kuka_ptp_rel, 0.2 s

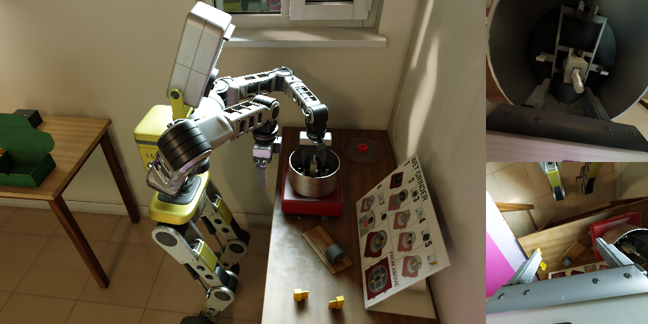R joints 150 30 -119 122 -42 73 -111, 295 -93 325, -1 1 -100, -3 100 1, 105. L joints 81 47 -84 108 -96 92 -24, 422 183 142, 0 0 -100, -100 -9 0, 62. Torso joints 421. Base. Camera 448 -844 1012, -21 73 -65, 97 23 -6

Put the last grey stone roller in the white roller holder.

R: PTP_REL {A1 -3.95, A2 -0.35, A3 -5.18, A4 -2.77, A5 -2.97, A6 -4.12, A7 2.37}
R: GRIP(99.6)
L: PTP_REL {A1 2.26, A2 0.09, A3 1.54, A4 0.25, A5 2.48, A6 2.52, A7 0.18}
